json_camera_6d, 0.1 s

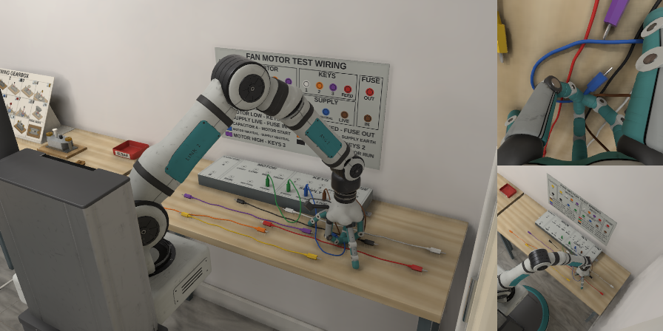R 268 220 1309, 5 88 47, 90 -24 36, 0, tips 0 -4 132, 109 -35 132, 6 5 132, -5 4 133, -108 -35 133. Base. Camera 814, -5 -88 -46
{"arm": {"position": [0.268, 0.220, 1.309], "rotation": [-0.430, -0.406, 0.806, 0.902, -0.240, 0.360], "gripper": 0.000, "thumb": [0.000, -0.004, 0.132], "index": [0.109, -0.035, 0.132], "middle": [0.006, 0.005, 0.132], "ring": [-0.005, 0.004, 0.133], "little": [-0.108, -0.035, 0.133]}, "base": [0.000, 0.000, 0.000]}

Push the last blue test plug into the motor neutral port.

{"arm": {"position": [0.268, 0.215, 1.305], "rotation": [-0.431, -0.404, 0.807, 0.901, -0.238, 0.362], "gripper": 0.005, "thumb": [0.000, 0.011, 0.117], "index": [0.103, -0.034, 0.137], "middle": [-0.006, -0.008, 0.117], "ring": [0.006, -0.009, 0.119], "little": [-0.102, -0.033, 0.138]}, "base": [0.000, 0.000, 0.000]}
